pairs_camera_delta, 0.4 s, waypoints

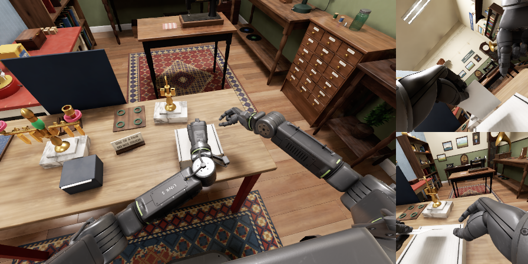R 93 -42 703, -76 35 54, 8 -78 63, 8, tips 12 25 105, 13 53 105, 6 37 62, -8 34 55, -18 33 50. L 1 -20 655, -15 -22 96, 4 97 23, 0, tips 13 -34 104, 19 -42 105, 5 -41 105, -9 -36 47, -18 -36 43. Base. Head -12 51. Camera 683, 0 -63 -78

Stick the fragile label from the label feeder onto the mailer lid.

R: position x=+0 y=+0 z=+0 grip=-1 thumb thumb_x=+0 thumb_y=+0 thumb_z=-1 index index_x=+0 index_y=+0 index_z=+0 middle middle_x=+0 middle_y=+0 middle_z=+0 little little_x=+0 little_y=+0 little_z=+0 | L: position x=+0 y=+9 z=+16 rotation rx=-0.1 ry=-1.1 rz=-0.4 thumb thumb_x=-1 thumb_y=-12 thumb_z=-5 index index_x=-2 index_y=+8 index_z=-4 middle middle_x=+0 middle_y=+6 middle_z=-3 ring ring_x=+0 ring_y=+1 ring_z=+0 little little_x=+0 little_y=+0 little_z=+0
